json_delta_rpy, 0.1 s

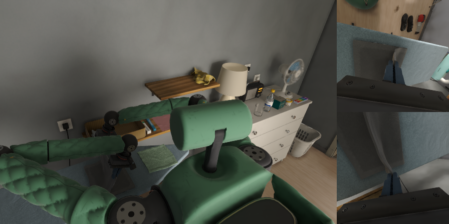R 756 176 102, 0 40 -91, 0 91 40, 3. L 525 172 100, 3 40 -91, 0 91 40, 3. Base. Camera -255 351 975, 72 -45 -53, -50 -86 4

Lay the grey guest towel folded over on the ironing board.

{"right": {"position": {"x": -0.5, "y": -5.6, "z": -6.7}, "rotation": {"roll": 1.2, "pitch": 0.3, "yaw": 0.0}, "grip": 0.00}, "left": {"position": {"x": -1.1, "y": -6.2, "z": -7.3}, "rotation": {"roll": 1.0, "pitch": 0.6, "yaw": 0.5}, "grip": 0.00}}
